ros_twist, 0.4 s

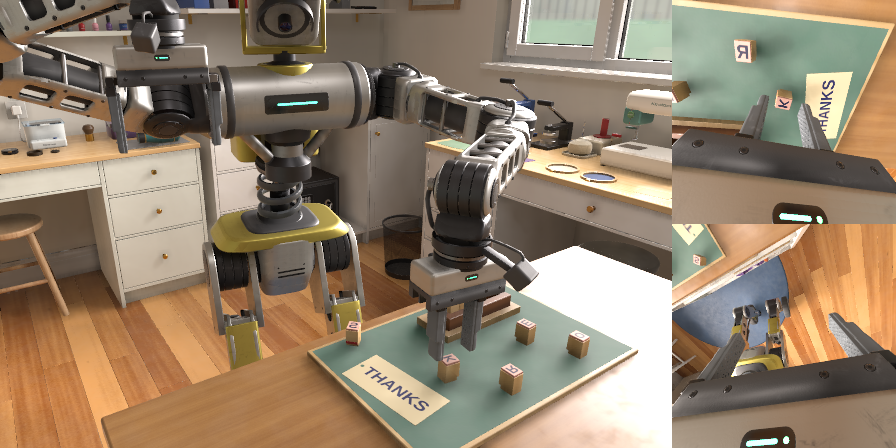R 289 -234 1162, 0 0 -100, 0 -100 0, 110. L 543 64 923, -1 0 -100, 6 -100 0, 40. Base. Camera 1034 -283 1314, -87 33 -36, 36 93 -1

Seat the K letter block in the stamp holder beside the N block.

right_twist: {linear: {x: 0.000, y: 0.000, z: 0.000}, angular: {x: 0.00, y: 0.00, z: 0.00}}
right_gripper: {position: 0.110}
left_twist: {linear: {x: 0.001, y: -0.001, z: -0.017}, angular: {x: 0.00, y: 0.00, z: 0.00}}
left_gripper: {position: 0.040}
cmd_vel: {linear: {x: 0.000, y: 0.000}, angular: {z: 0.000}}
